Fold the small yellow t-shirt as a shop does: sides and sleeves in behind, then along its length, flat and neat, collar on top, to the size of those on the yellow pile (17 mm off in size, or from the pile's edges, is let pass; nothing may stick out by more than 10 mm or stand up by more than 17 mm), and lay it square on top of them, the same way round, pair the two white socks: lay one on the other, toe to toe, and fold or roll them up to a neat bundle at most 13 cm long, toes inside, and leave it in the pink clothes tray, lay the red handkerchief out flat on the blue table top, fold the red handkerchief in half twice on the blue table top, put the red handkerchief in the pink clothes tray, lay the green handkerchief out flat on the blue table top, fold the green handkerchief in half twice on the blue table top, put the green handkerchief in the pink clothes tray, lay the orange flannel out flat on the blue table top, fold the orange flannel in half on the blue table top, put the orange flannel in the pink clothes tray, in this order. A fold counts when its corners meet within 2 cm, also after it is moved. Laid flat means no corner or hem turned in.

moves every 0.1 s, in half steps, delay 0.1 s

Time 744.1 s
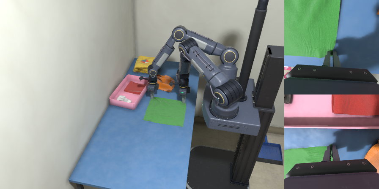C538 R513796617499600495527505596003e558673625 L570795602508599493528505596006e563669568

hold
R503502497500500500500
hold
L499502496500500500495
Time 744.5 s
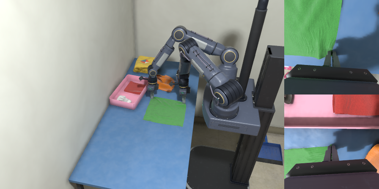C538 R513796617499600495527505596002e558673625 L570796602508599492528505596004e563669568

hold
hold
hold
hold
hold
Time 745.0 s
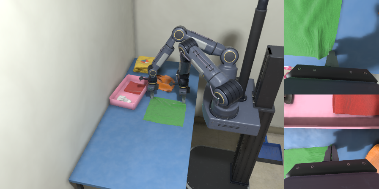C538 R513796617498600495527505596002e558673625 L569795602508599492528505596000e563669568

hold
L501500496
L501498496503500499510
L501494496505500497507
L503488499507500498514
L502486501507500498500
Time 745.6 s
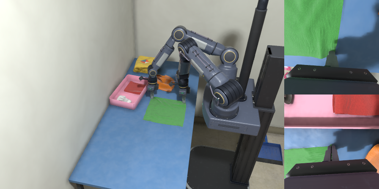C538 R513796617499600495527505596002e558672625 L570794602509599495528502596000e562668566

L502486501505500497529
L502486501
L504486501502500501511
L504490501
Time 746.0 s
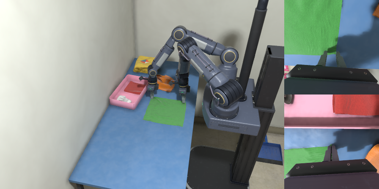C538 R513796617499600495527505596002e558672625 L570792602510599498528499596035e561665565

L502494501
L500496500
hold
hold
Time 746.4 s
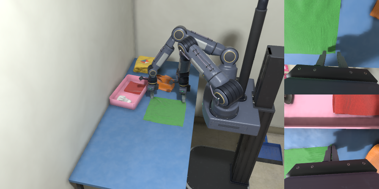C538 R513796617499600495527505596002e558672625 L570791603510600498528499596035e562665564

hold
L503502499
L502504501
L501508503
L503512503
L503514503
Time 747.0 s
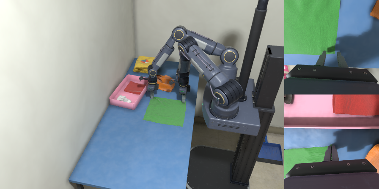C538 R513796617498600495527505596002e558672625 L570792603510600498528499596035e562666565

L503512505
L501510504
L501506503
hold
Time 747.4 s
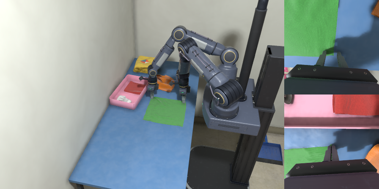C538 R513796617498600495527505596002e558672625 L570795604510600498528499596035e562669567

L503500499
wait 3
L501500498
L501502498
L501504498
L501506496
hold
hold
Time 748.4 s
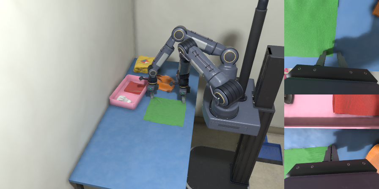C538 R513796617498600495527505596002e558673625 L570795605509600498528500596035e562669567

L501504498
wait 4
L501504496501500498497
hold
L500504494500500500494
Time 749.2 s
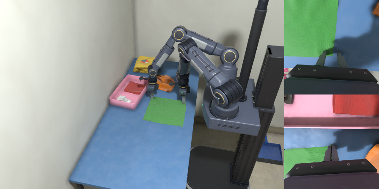C538 R513796617499600495527505596002e558673625 L570795605510599498528500596035e562669567

hold
L500504494500500500496
hold
L500504494500500500497
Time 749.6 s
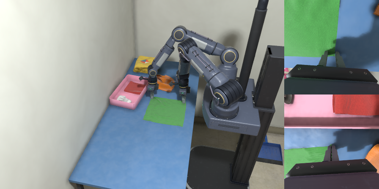C538 R513796617498600495527505596002e558673625 L570795604510599497528500596025e562669567

L501504492
L501504492500500500497
L501504492
L501504492500500500497
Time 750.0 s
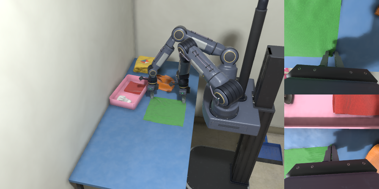C538 R513796617499600495527505596002e558673625 L570795603509600497528500596019e562669567

hold
L501504492498500499496
hold
L500504494500500500494
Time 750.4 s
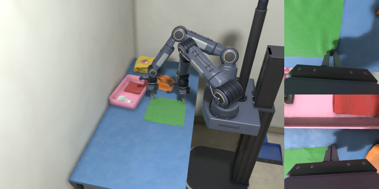C538 R513796617499600495527505596002e558673625 L570795602509599496528501596012e562669567

L501504492500500500494
L500504494500500500495
L500504494498500499500
hold
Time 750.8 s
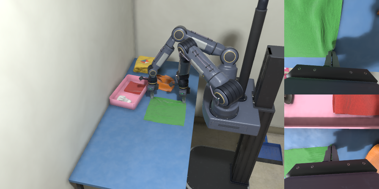C538 R513796617498600495527505596002e558673625 L570795602509599496528501596002e562668566

hold
R503494497 L502498494
R503486497 L500488494
R501472492502500501500 L501474492503500499500
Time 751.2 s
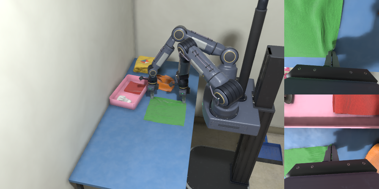C538 R513795617499600495527506596002e558672625 L569795601510599496528501596002e562668566

R499462489504500499500 L499464489
R499460485505500497500 L499460485503500497500
R498462480507500498500 L498462480503500497500
R496462475509500499500 L496462475508500496500
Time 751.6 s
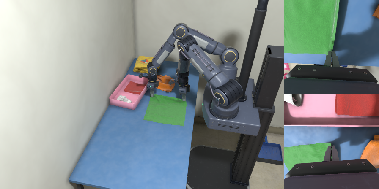C538 R512787614500600498527502596002e559665620 L569787599511599498528498596002e560661560

R496464469511500498500 L496464469509500497500
R494468466509500497500 L494470466509500497500
R493472466509500497500 L493474464508500496500
R491474463509500497500 L493476464508500496500
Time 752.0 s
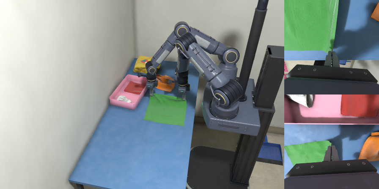C538 R510780607502600506527494596002e560661611 L567780591514599506528491596002e556654551

R493478459511500498500 L492478461508500496500
R493480459511500498500 L493482459508500496500
R493484459509500497500 L493484458508500496500
R493488458509500497500 L493486458508500496500
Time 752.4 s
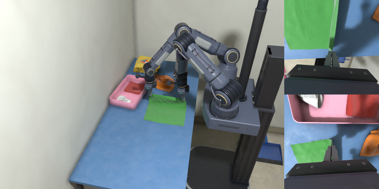C538 R509776599504599513527487595002e559660601 L565776584517598511527485595002e551649541

R493490458509500499500 L491490457508500496500
R491492457509500499500 L492492455508500496500
R491494457509500497500 L491494457509500497500
R491496457509500497500 L493498458508500496500
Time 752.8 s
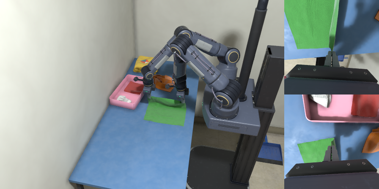C538 R506775590505598519527480594002e558662592 L563775575519597517527479594002e547648530

R494500456509500499500 L491502457508500496500
R493504458509500499500 L491504457509500499500
R493506458509500499500 L493506458509500499500
R493508459509500497500 L493508458507500498500
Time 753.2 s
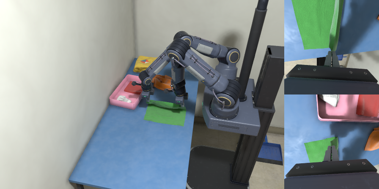C538 R504775581507596525526474593002e558667583 L561775565521595522527472592002e542649519

R492510461509500497500 L493512459508500496500
R492514461509500497500 L493516459509500497500
R494518462509500499500 L494518462509500499500
R495522465509500499500 L494520466509500499500
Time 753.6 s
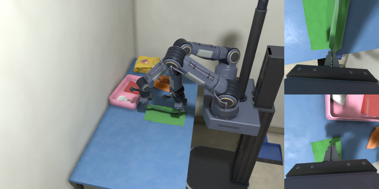C538 R502779572509594532526467591002e557676575 L559779557523593528526466590002e537654507

R496524467509500497500 L494524466509500497500
R494526473509500497500 L495526471509500497500
R496526475509500499500 L496526475507500498500
R499520483507500498500 L497522484504500499500
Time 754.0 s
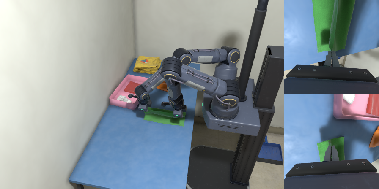C538 R501784566511592538525460588002e556688568 L558784550525591534525460588002e532662496

R499514489504500499500 L499516489504500499500
R501508496 L501508496
L503502499
hold
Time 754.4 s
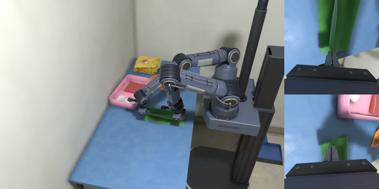C538 R501786564511591540525458587002e556692567 L557786549525590536525458587002e531665493

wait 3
R501498503 L503500503
R503498505
L503500503
hold
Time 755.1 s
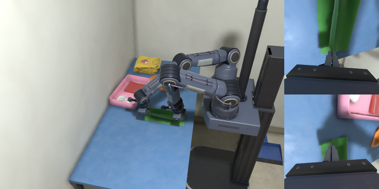C538 R501786565511591540525458587002e556692567 L557787549525590536525458587002e531665493

hold
hold
R503502499 L503500499
R501506498503500499500 L503504499
R501512496 L503510497503498499500
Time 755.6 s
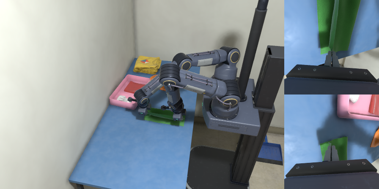C538 R501787564512591540525458587002e556693567 L557787549525590536525458587002e530665493

R502516494 L503512497
R503518492502500501500 L501516496502500501500
R502518494 L501518496502500501500
R501522496 L501520496
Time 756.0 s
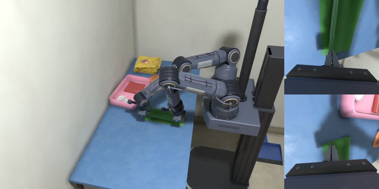C538 R500791563512590542525457587002e556699565 L557790548525589537525457587002e529669491

R499520496500500500520 L501520496500500500520
R499510489497500501500 L499512489497500501500
R498502482493500502523 L498502482493500502523
R496498482484500505500 L498498482484500505500
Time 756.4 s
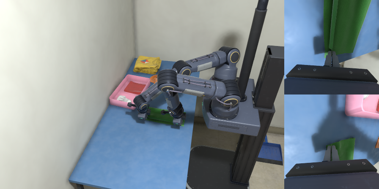C538 R500794561512591541525457587017e556703565 L557793546525590537524457587002e528671492

R499502485475500506500 L499500485474500508517
R499502489470500509500 L498500489470500509500
R500500487470500509500 L498500487470500509500
R498498482474500508500 L497500484474500508500
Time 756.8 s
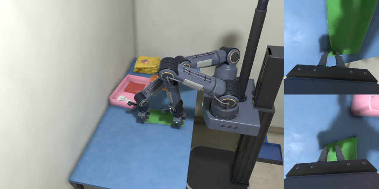C538 R499794558507597524527475593025e554692571 L556794543520596520526475593025e533662515

R497498478479500506503 L496500480479500506500
R496496482484500505500 L494498479484500505500
R497494484488500504505 L495494484488500504504
R499484489491500503500 L499484489491500503500
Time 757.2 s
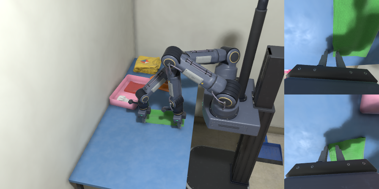C538 R498794554503599510527490596025e554688574 L555794538516599506527490596025e537658526

R502476494493500502505 L500476494493500502506
R501472498493500502500 L501474498493500502500
R503474499493500502500 L502476501493500502500
R507478504 L501478503
